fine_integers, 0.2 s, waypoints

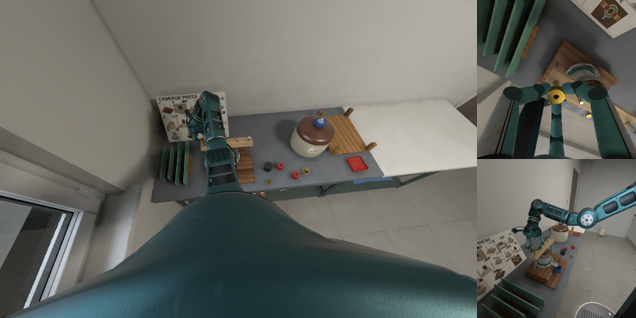R 606 119 253, -1 0 -100, 5 -100 0, 24, tips 0 -20 152, 17 10 151, -19 11 152. Base. Camera 97 -7 913, 49 -6 -87, -11 -99 0
60639,11877,25280,31392,724,-121,2390,0,-1969,15152,1664,961,15117,-1892,1092,15218,0,0,0

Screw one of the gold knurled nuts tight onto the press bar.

60656,11880,25470,30611,-7027,10,878,0,-897,14646,379,269,14402,-310,203,14329,17,0,-3
